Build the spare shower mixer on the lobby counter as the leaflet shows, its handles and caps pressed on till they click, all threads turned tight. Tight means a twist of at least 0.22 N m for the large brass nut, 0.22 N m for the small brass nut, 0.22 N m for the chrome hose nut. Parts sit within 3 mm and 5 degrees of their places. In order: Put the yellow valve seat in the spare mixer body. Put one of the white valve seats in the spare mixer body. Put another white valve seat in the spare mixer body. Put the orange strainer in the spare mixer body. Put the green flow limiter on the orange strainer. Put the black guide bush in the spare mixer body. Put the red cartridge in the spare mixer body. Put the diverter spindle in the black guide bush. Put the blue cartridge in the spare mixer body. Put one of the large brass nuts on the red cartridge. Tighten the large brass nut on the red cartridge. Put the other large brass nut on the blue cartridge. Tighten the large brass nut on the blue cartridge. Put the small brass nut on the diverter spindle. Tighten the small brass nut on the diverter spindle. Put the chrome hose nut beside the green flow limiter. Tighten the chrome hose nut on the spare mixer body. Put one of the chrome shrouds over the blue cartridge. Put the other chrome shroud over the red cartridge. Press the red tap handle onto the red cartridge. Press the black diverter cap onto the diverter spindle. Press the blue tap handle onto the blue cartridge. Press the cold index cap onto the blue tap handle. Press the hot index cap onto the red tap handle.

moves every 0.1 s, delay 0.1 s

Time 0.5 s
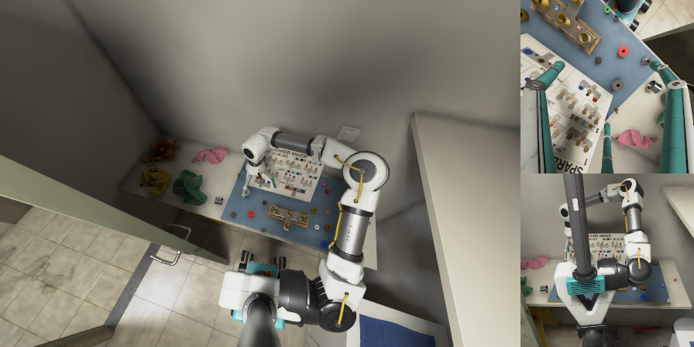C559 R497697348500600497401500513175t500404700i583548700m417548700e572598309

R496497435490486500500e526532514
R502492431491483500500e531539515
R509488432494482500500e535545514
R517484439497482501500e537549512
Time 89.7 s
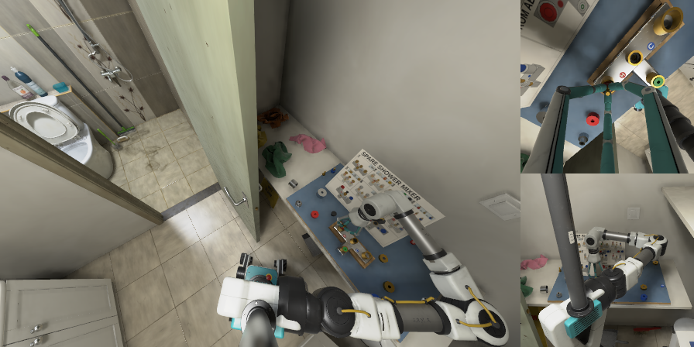C559 R607721304500600500429500430005t500492698i509504698m493506698e646654225

hold
R499506499
R500502499
R500500499
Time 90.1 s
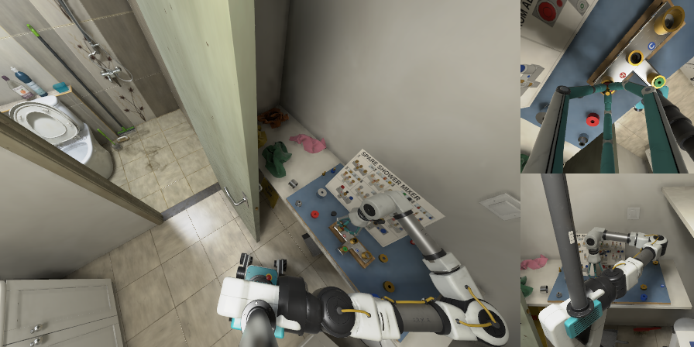C559 R607721304500600500429500430005t500492698i509504698m493506698e646654225

R499498499
hold
hold
hold
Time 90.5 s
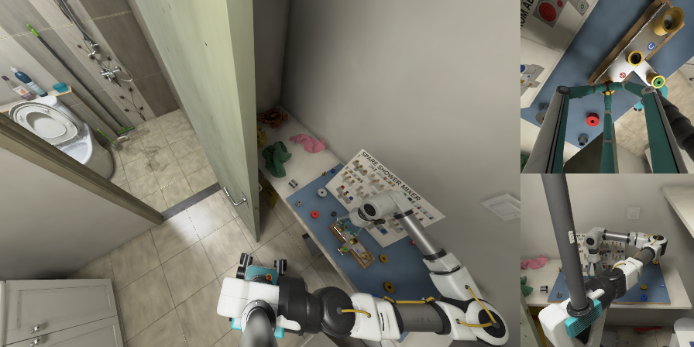C559 R606721303500600500429500430005t500492698i509504698m493506699e646654224

Rt500515494i480489491m520487491
Rt500505498i493496497m507496497
R499499499t500499500i501500500m499500500
R499497499t500499500i501501500m499501500
R499489499t500499500i501501500m499501500
R499478501500501500500t500498500i502501500m499501500
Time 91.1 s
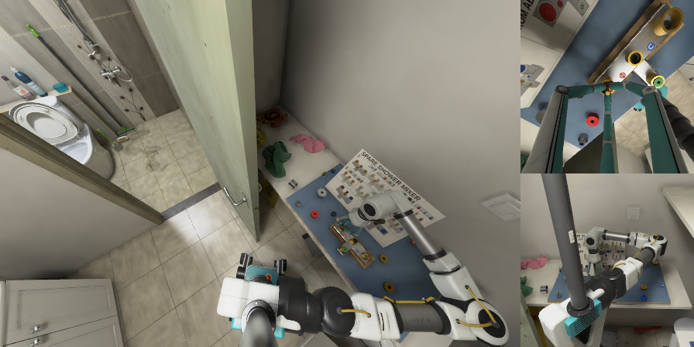C559 R606720303500600500429500430010t500490698i511505699m490508699e645654224

R498463514500504500500t500496500i503502500m497501500
R497456531501508499500t500497500i502501500
R495464554500511499500t500497500i501501500m497500500
R494478572500513498500t500498501i501501501e493498573
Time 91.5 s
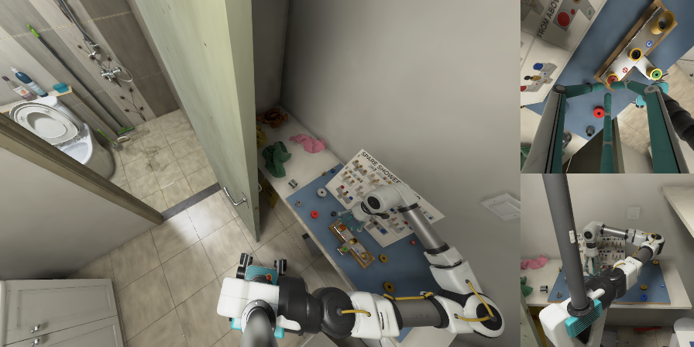C559 R606709311500600500424501435017t500486698i513507699m487508699e645653234

R494492583500514498500t500498501e487499580
R494500588500514498500e482496578
R494504589501514498500i500501500e477498576
R493505590501514498500
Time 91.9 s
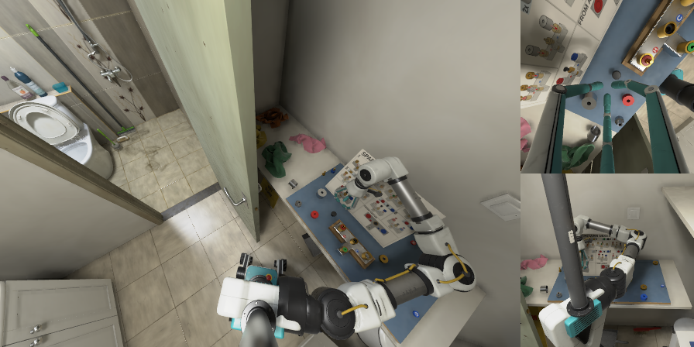C559 R604708341502600499414501448019t500484699i514508700m486508699e640652259

R494507590501514498500
R494507590501514498500
R494509589502514497500
R494513586502514497500
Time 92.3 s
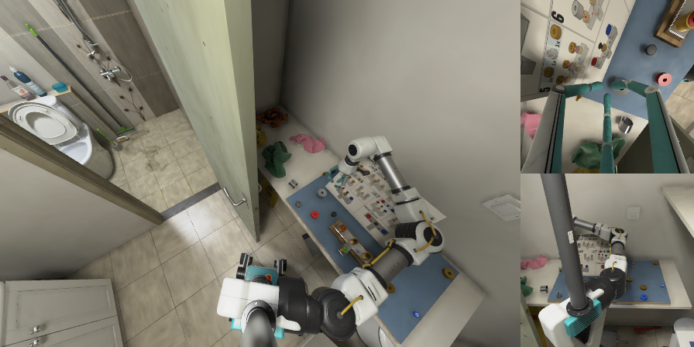C559 R603710369503600498407502462019t500484699i514508700m486508699e628652283

R495523573502513497500
R496531557501511498500
R498534535501508498500
R499529518502505499500
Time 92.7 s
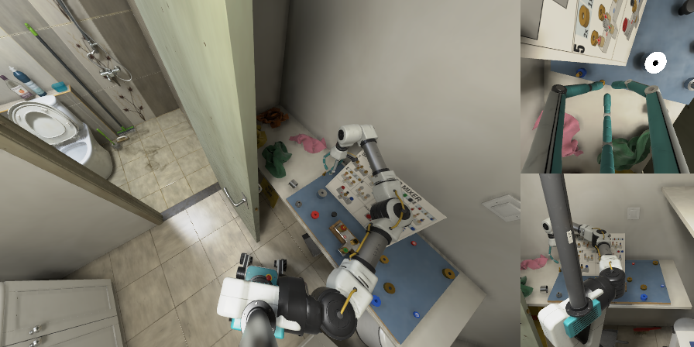C559 R603718385504600498404504472019t500484699i514508700m486508699e615653299

R500520506502503499500
hold
hold
hold
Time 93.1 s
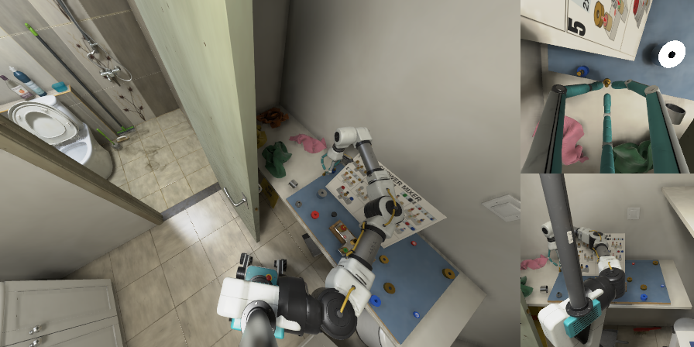C559 R603723387505600499403505475019t500484699i514508700m486508699e614656300

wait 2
R499503500
R499508501
R499515501
R499519500t500503500i497498500m502499500
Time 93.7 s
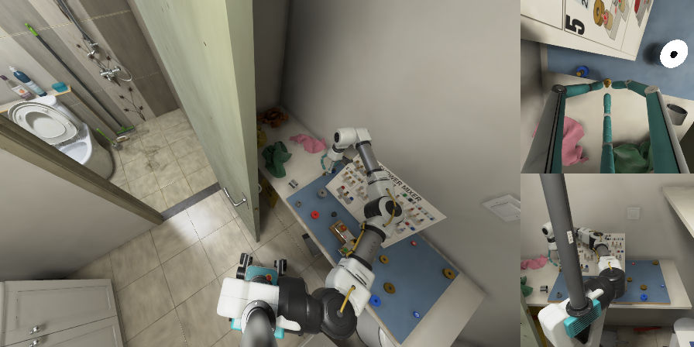C559 R603725388505600499403505475019t500484699i514508700m486508699e614657300

R499518500t500505500i495497500m504498500
R499514499t500505500m504498500
R499508499t500505500i496498500m504498500
Rt500502499i497498499m502499499
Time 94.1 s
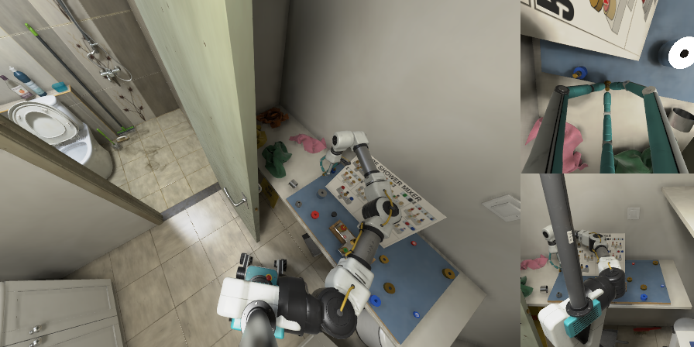C559 R603731388505600499403505475008t500490699i509505700m491506699e613659300

Rt500506498i492495497m507496497
Rt500509496i487492494m512493495
Rt500510496i487492494m513492495
R499497499i487493495
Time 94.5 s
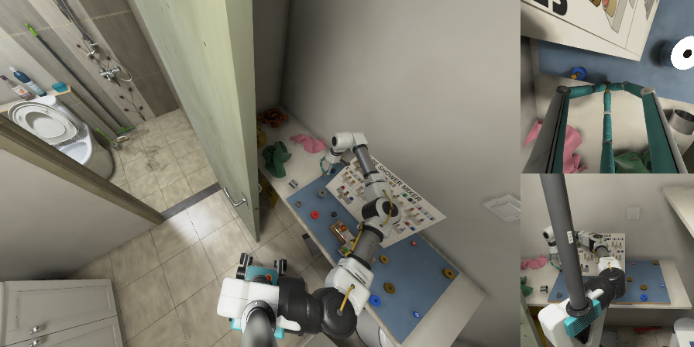C559 R603731388505600499403505475004t500492698i507504699m492505698e613659300

R499492499t500509497
R499485499
R499481499
R498481499
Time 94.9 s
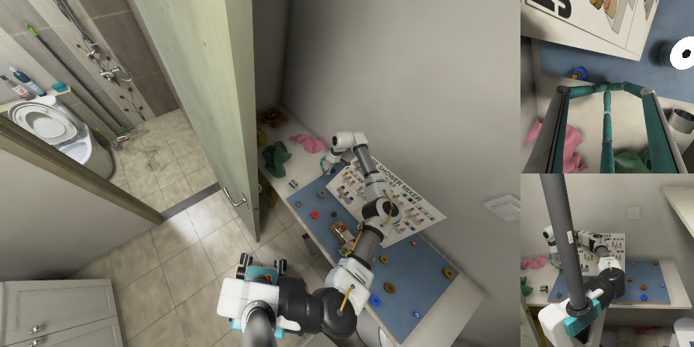C559 R603729388505600499403505475004t500492698i507504699m492505699e613658300

R498487499
R499492499
hold
hold
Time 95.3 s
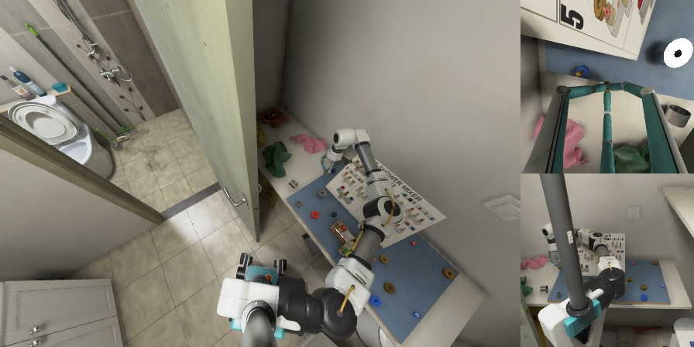C559 R603725388505600499403505475004t500492698i507504699m492505699e613657300

hold
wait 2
R498488498500499500500
R497476494500498500500
R493461480500496500500
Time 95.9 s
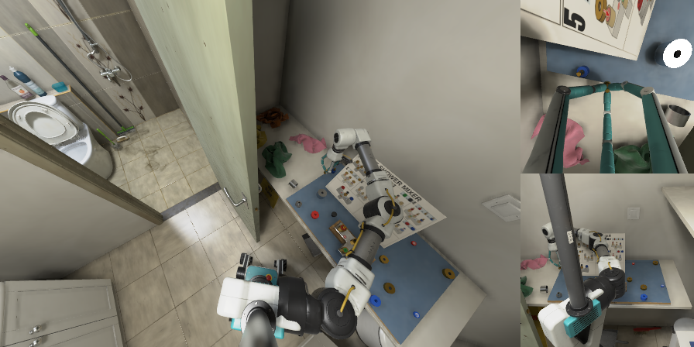C559 R603724388505600499403505475004t500492698i507504699m492505699e614656300

R490454461500494501500
R492457439500492501500
R497466423500491501500
R505477413499490501500e549498435
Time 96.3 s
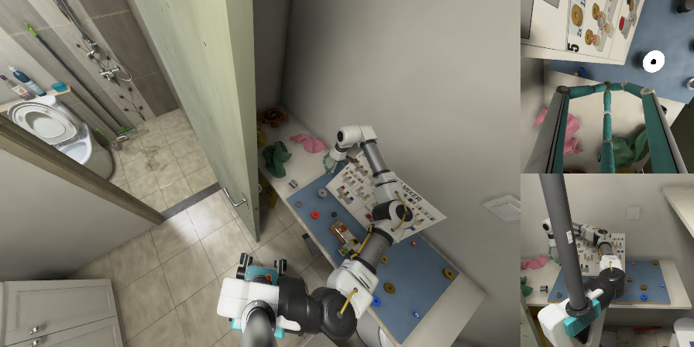C559 R601711376505600500405505468004t500492698i507504699m492505699e625652288

R511485409499490501500t500508498e547499427
R515489408499490502500m512492495
R517491407499490502500i487494494
R518491407498490502500
